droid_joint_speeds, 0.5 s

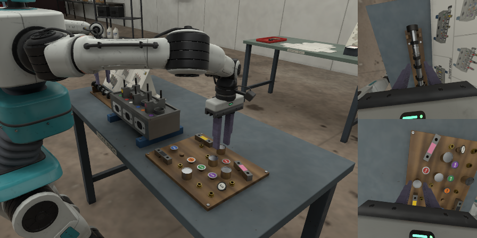R joints 102 61 -120 85 -83 71 -60, 485 -421 41, 0 0 -100, -99 15 0, 38. L joints 92 58 -98 91 -89 84 -65, 494 345 85, 0 0 -100, 99 -15 0, 45. Torso joints 359. Base. Camera -178 -865 504, 65 63 -43, 70 -71 1

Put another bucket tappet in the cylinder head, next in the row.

[-0.05, -0.01, -0.01, -0.02, -0.01, -0.05, 0.00, 0.70, 0.00, 0.00, 0.00, 0.00, 0.00, 0.00, 0.00, 0.64, 0.000, 0.000, 0.000, 0.000]
